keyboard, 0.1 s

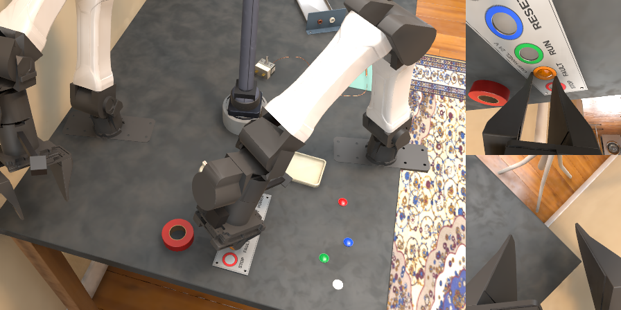R -320 676 421, 3 91 -42, -74 -26 -62, 75. L 3 777 406, -33 92 -23, 58 1 -81, 25. Camera 796, 0 79 61, 100 0 0

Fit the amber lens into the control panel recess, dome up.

L> d1 w1 z10
